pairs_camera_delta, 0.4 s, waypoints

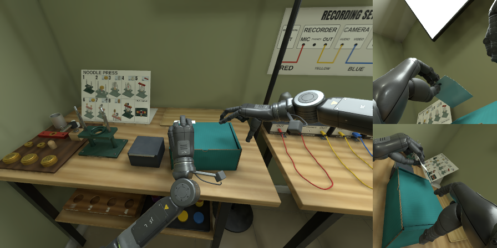R 178 20 552, -36 63 69, -78 -61 14, 96, tips 15 -12 123, 23 102 125, 6 106 125, -10 40 66, -21 39 60. L -7 -1 527, -11 -47 88, 0 88 47, 0, tips 15 -45 122, 24 -54 125, 7 -55 125, -10 -43 56, -22 -42 51. Base. Head 6 29. Camera 491, -1 -83 -56

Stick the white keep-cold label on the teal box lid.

R: position x=-36 y=-34 z=+24 rotation rx=+2.2 ry=+0.2 rz=+3.5 thumb thumb_x=+0 thumb_y=+0 thumb_z=+0 index index_x=+0 index_y=+3 index_z=-1 middle middle_x=+0 middle_y=+0 middle_z=+0 ring ring_x=+0 ring_y=+0 ring_z=+0 little little_x=+0 little_y=+0 little_z=+0 | L: position x=+75 y=-6 z=+11 rotation rx=-0.5 ry=-0.8 rz=-0.4 thumb thumb_x=+2 thumb_y=-16 thumb_z=-7 index index_x=-3 index_y=+10 index_z=-4 middle middle_x=-1 middle_y=+9 middle_z=-5 ring ring_x=+0 ring_y=+0 ring_z=+0 little little_x=+0 little_y=+0 little_z=+0 | base forward=+0 left=+0 turn_left=+0.0 | head pan=+0.1 tilt=+0.0
